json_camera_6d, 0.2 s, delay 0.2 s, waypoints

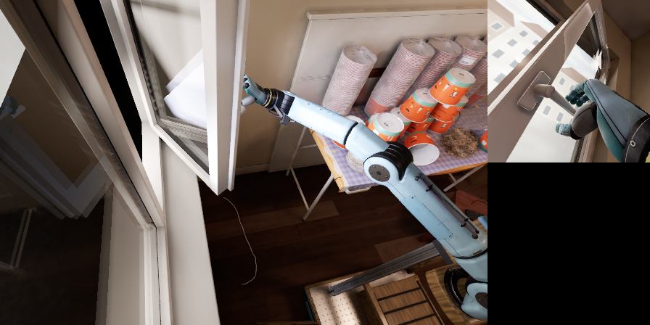R -62 -203 806, -96 28 -1, -16 -57 -81, 50, tips 15 11 124, 21 75 125, 4 77 125, -12 78 121, -28 76 110. Camera 1890, 8 -58 -81
{"arm": {"position": [-0.062, -0.203, 0.806], "rotation": [0.235, 0.775, -0.587, -0.155, -0.566, -0.810], "gripper": 0.050, "thumb": [0.015, 0.011, 0.124], "index": [0.021, 0.075, 0.125], "middle": [0.004, 0.077, 0.125], "ring": [-0.012, 0.078, 0.121], "little": [-0.028, 0.076, 0.110]}}

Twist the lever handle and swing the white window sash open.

{"arm": {"position": [-0.018, -0.210, 0.816], "rotation": [0.226, 0.776, -0.590, -0.157, -0.568, -0.808], "gripper": 0.072, "thumb": [0.015, 0.000, 0.124], "index": [0.021, 0.087, 0.125], "middle": [0.004, 0.086, 0.125], "ring": [-0.012, 0.088, 0.121], "little": [-0.027, 0.086, 0.110]}}
